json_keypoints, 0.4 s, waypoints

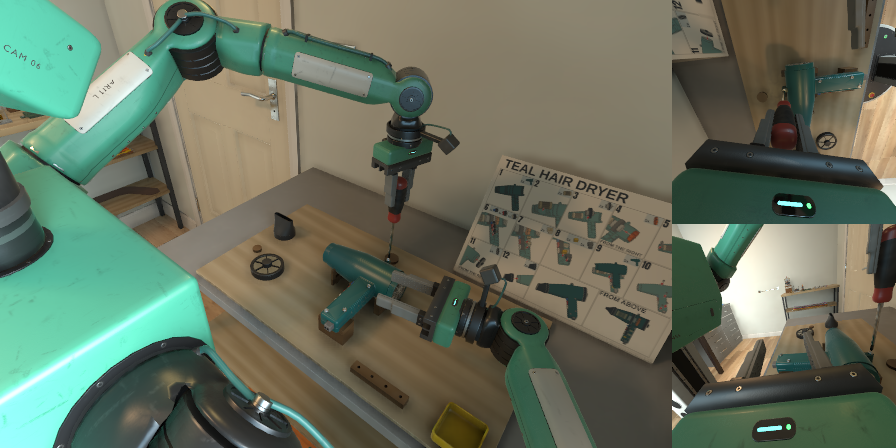R 471 -176 176, -17 99 0, 99 17 -1, 56. L 630 -80 250, 0 -1 -100, -96 28 0, 29. Base. Camera 39 -394 651, 64 51 -58, 63 -77 2
{"right": {"points": [491.4, -294.1, 176.0, 433.2, -182.5, 176.6, 508.3, -169.4, 175.9]}, "left": {"points": [630.6, -79.0, 370.1, 606.7, -73.0, 250.2, 653.4, -86.8, 250.1]}, "base": [0.0, 0.0, 0.000]}

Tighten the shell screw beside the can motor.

{"right": {"points": [491.7, -293.7, 175.8, 433.4, -182.1, 176.5, 508.6, -168.9, 175.9]}, "left": {"points": [630.0, -78.3, 366.0, 619.6, -76.2, 246.0, 638.8, -81.8, 245.9]}, "base": [-0.1, 0.2, 0.000]}
